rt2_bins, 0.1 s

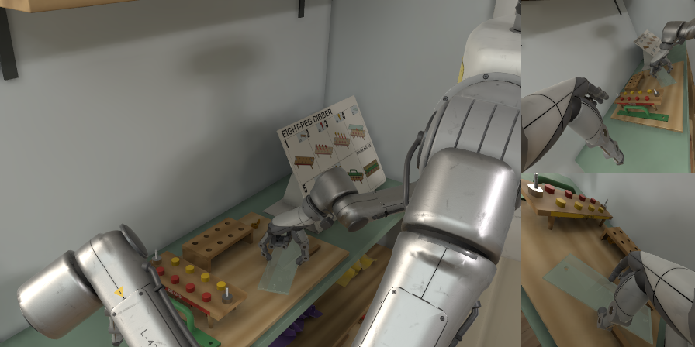R 479 -161 26, 0 0 -100, 97 24 0, 37, tips 13 14 128, 16 87 129, 6 47 75, -11 44 66. L 533 311 219, 12 -34 -93, -55 76 -34, 104, tips 9 10 133, 25 -112 135, 7 -113 135, -11 -113 131. Camera 44 778 759, 42 -79 -44, -88 -48 2

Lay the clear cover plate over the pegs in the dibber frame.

0 128 128 128 128 128 128 201 128 129 128 128 128 128 128 128 127 128 128 128 128 128 128 128 128 128 0 128 128 128 128 128 128 128 128 128 128 128 128
